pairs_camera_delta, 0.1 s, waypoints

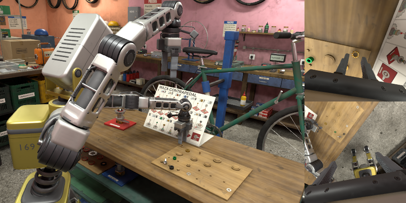R 59 -111 890, -3 95 31, 21 31 -93, 110. L 168 217 1357, -3 95 30, 66 -21 72, 34. Base. Camera 661, 3 -95 -31

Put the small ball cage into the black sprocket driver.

L: position x=-1 y=+20 z=+7 rotation rx=+0.0 ry=+0.1 rz=+0.0 | base forward=+0 left=+0 turn_left=+0.1
